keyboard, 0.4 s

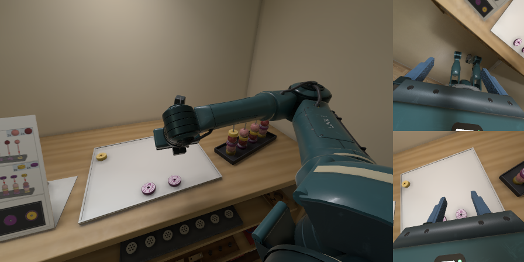R -68 298 420, -18 71 68, 96 -1 27, 58. L -363 123 53, 0 100 0, 75 0 66, 110. Base. Head -41 31. Camera 446, 0 51 86, 100 0 0

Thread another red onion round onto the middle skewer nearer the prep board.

R> a57 f57 s42 e3
